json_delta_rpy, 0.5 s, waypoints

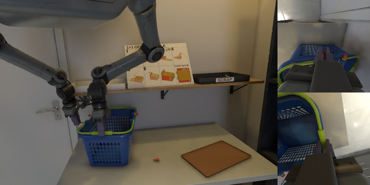R 254 -158 1015, 0 0 -100, -81 58 0, 16. L 470 -84 1015, 28 -20 -94, 77 -54 34, 13. Base. Camera -467 66 1372, 83 -51 -23, -53 -85 -5

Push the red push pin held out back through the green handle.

{"right": {"position": {"x": 0.7, "y": 0.0, "z": -0.1}, "rotation": {"roll": 0.0, "pitch": 0.0, "yaw": 0.1}, "grip": 0.00}, "left": {"position": {"x": -2.4, "y": -5.9, "z": -0.1}, "rotation": {"roll": 0.0, "pitch": 0.0, "yaw": -0.5}, "grip": 0.00}, "base": {"forward": -0.1, "left": -0.1, "turn_left": 0.0}}
